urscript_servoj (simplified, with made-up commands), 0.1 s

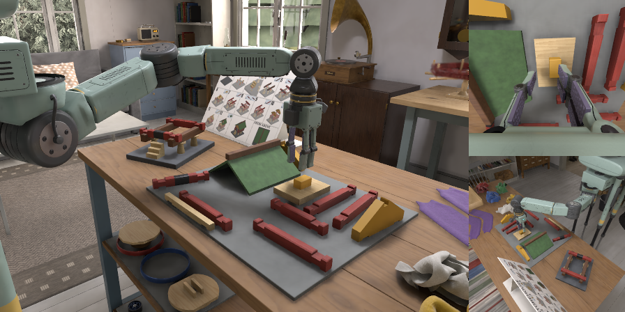R joints -25 105 91 80 75 91 -55, 787 -163 900, 0 0 -100, -2 -100 0, 40. Torso joints 619. Base. Camera 112 -749 1253, 58 73 -37, 78 -62 0
servoj([-0.4310, 1.8321, 1.5960, 1.4015, 1.3074, 1.5950, -0.9520])
rq_move(170)
set_torso([0.619])
set_base([0.000, 0.000, 0.0000])

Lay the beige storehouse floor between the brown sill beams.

servoj([-0.3944, 1.8209, 1.6132, 1.3861, 1.3155, 1.5807, -1.0042])
set_base([0.000, 0.000, -0.0001])
